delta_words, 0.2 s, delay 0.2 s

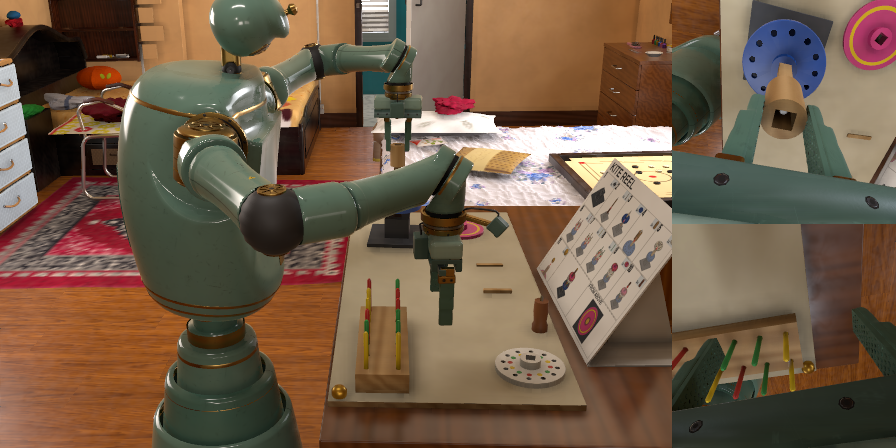R 154 550 1108, -1 100 0, -1 0 -100, 110. L 137 478 1800, -1 100 -1, 99 1 -14, 34. Base. Camera 730, -1 35 94, 100 3 0

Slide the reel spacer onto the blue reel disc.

R right 0 L left 1 down 52 tipaway 0 close 33
